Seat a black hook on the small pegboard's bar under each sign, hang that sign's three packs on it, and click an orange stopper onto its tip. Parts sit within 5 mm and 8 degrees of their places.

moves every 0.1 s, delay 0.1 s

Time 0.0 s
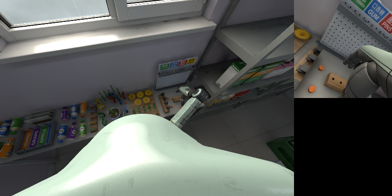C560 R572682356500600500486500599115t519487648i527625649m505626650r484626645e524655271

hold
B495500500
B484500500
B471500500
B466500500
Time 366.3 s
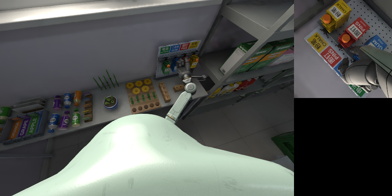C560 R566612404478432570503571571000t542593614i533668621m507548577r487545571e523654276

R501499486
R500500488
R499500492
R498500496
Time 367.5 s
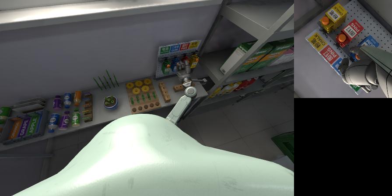C560 R564611397478431569504571571000t542593614i533668621m507548577r487545571e520656271

R501500500
R503500499
R504500498
R504501493
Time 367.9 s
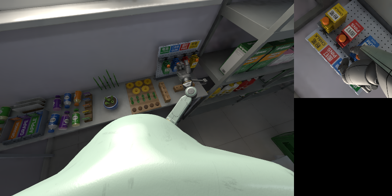C560 R565611397478431569503571571000t542593614i533668621m507548577r487545571e520656272

R504501488
R504501482
R504500477
R505501473
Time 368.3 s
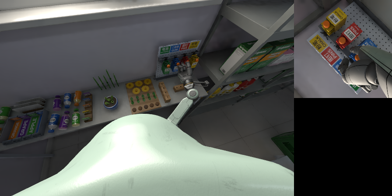C560 R567612392478432570504571571000t542593614i533668621m507548577r487545571e520657269

R507501470
R508501467
R509500466
R508499472
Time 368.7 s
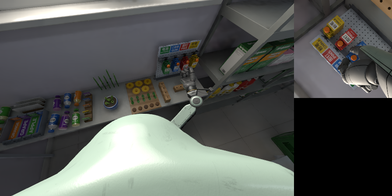C560 R569612381478432570503571570000t542593614i533668621m507548577r487545571e517659262

R506499480
R503500491
R500500498
hold
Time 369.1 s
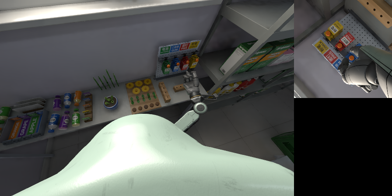C560 R572612370478432570503571570000t542593614i533668621m507548577r487545571e515660258

R500500500
Ri500499501
Rt500492509i499494506m500499505r500500501
Rt497466528i497482516m500500526r500497516
Rt488434536i496474520m499531562r499512553
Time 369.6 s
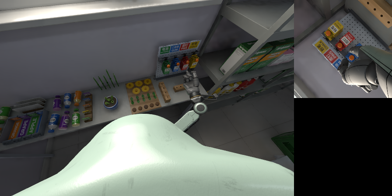C560 R572612370478431569503571571000t542592616i533666623m507548578r487545572e515660258

Rt483409524i495465521m499569565r497556571
Rt484435509i497475513m499567542r498575554
Rt488457496m499542511r498567520
Rm500521500r499533500
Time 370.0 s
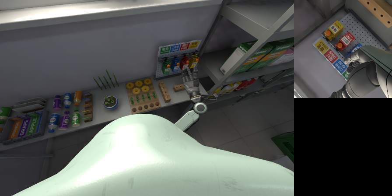C560 R572612370478431569504571571100t524500651i527627649m506611651r484603648e515660258

Rr500514498
hold
Rm500502499
Rt499499500
hold
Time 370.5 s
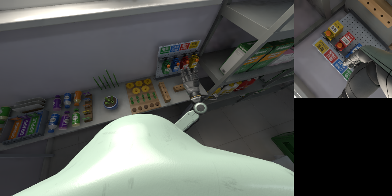C560 R572612370478431569503571571115t520488648i527623650m506625650r484626646e515660258

hold
hold
hold
hold
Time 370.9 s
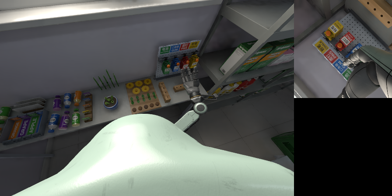C560 R572612370478431569503571571115t520487647i527623650m506626650r484626646e515660258

hold
hold
hold
hold
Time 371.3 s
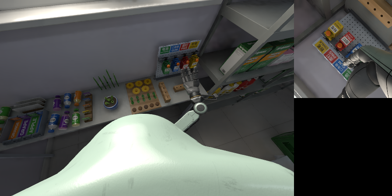C560 R572612370478431569503571571115t520487647i527623650m506626650r484626646e515660258

done
